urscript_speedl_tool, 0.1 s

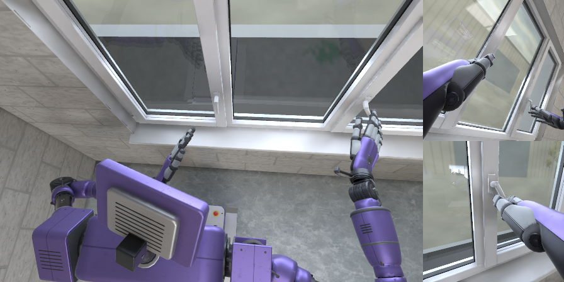R 536 1318 483, -25 72 65, 69 -34 64, 54, tips 97 182 130, 48 261 155, 5 264 183, -31 254 170, -70 215 149. L -179 1278 341, 99 10 3, -4 54 -84, 52, tips 97 -182 131, 47 -251 170, 8 -268 178, -31 -254 171, -68 -211 154. Camera 2361, -9 93 35, 100 9 0

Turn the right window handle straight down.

speedl(in_tool([0.116, -0.072, 0.041, 0.06, 0.40, 0.39]), a=5) # right
rq_move(198) # right
set_thumb([0.000, 0.000, 0.000]) # right
set_index([-0.004, -0.018, 0.014]) # right
set_middle([0.000, 0.000, 0.000]) # right
set_ring([0.000, 0.000, 0.000]) # right
set_little([0.000, 0.000, 0.000]) # right
speedl(in_tool([-0.001, 0.008, 0.005, 0.00, 0.00, 0.00]), a=5) # left
rq_move(176) # left
set_thumb([0.000, 0.000, 0.000]) # left
set_index([0.000, 0.000, 0.000]) # left
set_middle([0.000, 0.000, 0.000]) # left
set_ring([0.000, 0.000, 0.000]) # left
set_little([0.000, 0.000, 0.000]) # left
